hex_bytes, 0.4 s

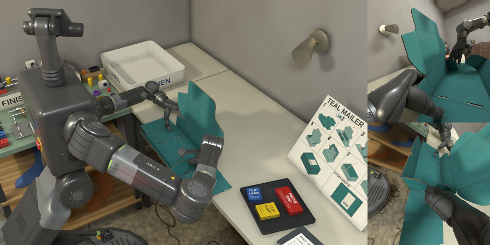R 50 1101 1119, 2 98 -17, -13 18 98, 41, tips 55 91 68, 30 142 99, 4 152 104, -18 145 97, -39 124 84. L -47 1113 1452, 23 74 -63, -84 47 25, 75, tips 26 -4 123, 21 -94 125, 4 -94 125, -12 -95 122, -28 -95 107. Base. Camera 1894, -1 60 80, 100 2 0

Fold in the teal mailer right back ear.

94D9E37269728CAB298668008008007E080E7ED81183F7A68008008008008008007FF8047FD800800800103800800800800800800800800800800800800800800800800800800
